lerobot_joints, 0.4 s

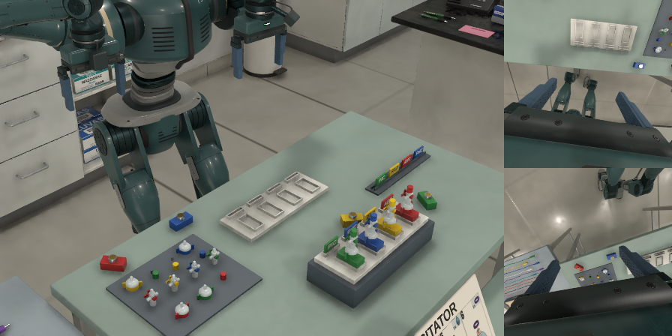R joints -5 109 31 118 -61 102 -143, 319 -358 290, 0 0 -100, 0 100 0, 110. L joints 118 9 -92 76 -63 99 -111, 446 -12 310, 0 0 -100, 0 -100 0, 110. Torso joints 421. Base. Camera 1507 -915 946, -64 54 -55, 63 77 1
{"right_j1.pos": -5.0, "right_j2.pos": 109.0, "right_j3.pos": 30.9, "right_j4.pos": 117.6, "right_j5.pos": -60.9, "right_j6.pos": 102.2, "right_j7.pos": -143.1, "right_grip.pos": 100, "left_j1.pos": 118.3, "left_j2.pos": 8.7, "left_j3.pos": -91.9, "left_j4.pos": 75.7, "left_j5.pos": -63.4, "left_j6.pos": 99.0, "left_j7.pos": -111.3, "left_grip.pos": 100, "t1.pos": 420.7, "forward.pos": 0.0, "left.pos": 0.0, "turn_left.pos": 0.0}

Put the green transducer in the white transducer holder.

{"right_j1.pos": -4.9, "right_j2.pos": 108.9, "right_j3.pos": 31.0, "right_j4.pos": 117.8, "right_j5.pos": -60.8, "right_j6.pos": 102.4, "right_j7.pos": -143.0, "right_grip.pos": 100, "left_j1.pos": 118.4, "left_j2.pos": 8.8, "left_j3.pos": -91.9, "left_j4.pos": 75.9, "left_j5.pos": -63.3, "left_j6.pos": 99.0, "left_j7.pos": -111.2, "left_grip.pos": 100, "t1.pos": 420.7, "forward.pos": 101.1, "left.pos": -44.7, "turn_left.pos": -2.0}
